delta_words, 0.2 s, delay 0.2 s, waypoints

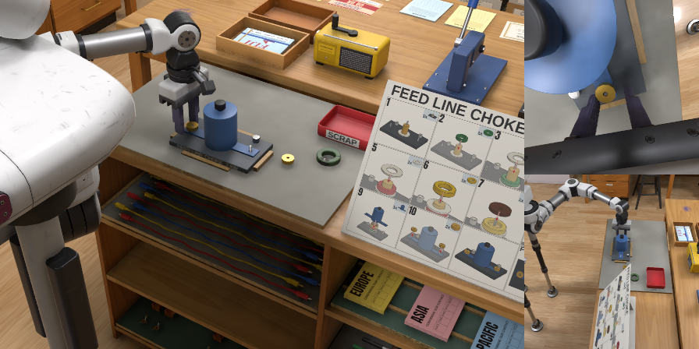R -150 881 1291, 0 100 1, -59 1 -81, 36. Base. Camera 929, 1 62 78, 100 -2 0

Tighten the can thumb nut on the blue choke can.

R right 16 near 7 tipaway 0 close 1 B499500500
